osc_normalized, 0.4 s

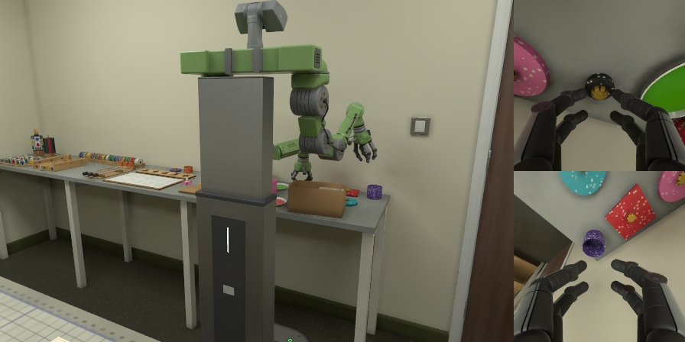R 649 -325 212, 29 -24 -93, 64 77 0, 35, tips 18 -25 146, 18 25 147, -18 25 147, -18 -25 147. L 675 29 35, 34 16 -93, -44 90 0, 35, tips 18 26 147, 18 -26 147, -18 -25 146, -18 25 146. Base. Camera -1163 -613 544, 87 44 -22, 45 -89 0

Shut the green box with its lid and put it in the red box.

[0.000, 0.000, 0.000, 0.000, 0.000, 0.000, 0.45, 0.000, 0.000, 0.000, 0.000, 0.000, 0.000, 0.000, 0.000, 0.000, 0.000, 0.000, 0.000, 0.002, 0.008, 0.004, 0.000, 0.000, 0.000, 0.44, 0.000, 0.000, 0.000, 0.000, 0.000, 0.000, 0.000, 0.000, 0.000, 0.000, 0.000, 0.000, 0.000, 0.000, 0.000]
